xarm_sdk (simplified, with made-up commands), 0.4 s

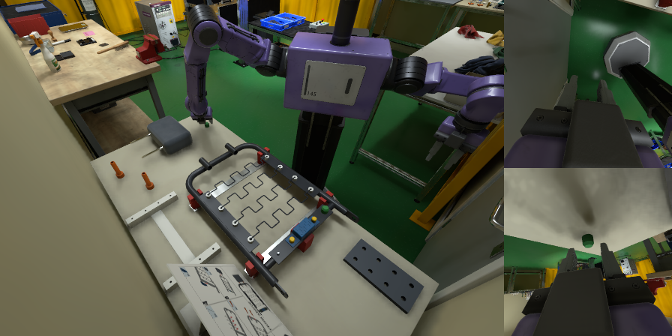R 99 -562 47, -54 -19 -82, 33 -94 0, 47. L 341 350 251, 0 0 -100, -50 -87 0, 40. Base. Camera 979 -17 750, -65 -22 -73, -31 95 -2
right.set_servo_cartesian([98.8, -562.1, 46.8, 179.7, 35.0, 19.1])
right.set_gripper_position(421)
left.set_servo_cartesian([340.5, 350.4, 250.7, -179.9, 0.1, -30.0])
left.set_gripper_position(359)
base.move(0.0, 0.0, 0.0)

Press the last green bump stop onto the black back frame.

right.set_servo_cartesian([85.3, -568.9, 25.4, 180.3, 35.0, 19.9])
left.set_servo_cartesian([340.6, 350.4, 250.7, -179.8, 0.1, -30.0])
base.move(-0.1, 0.0, 0.0)
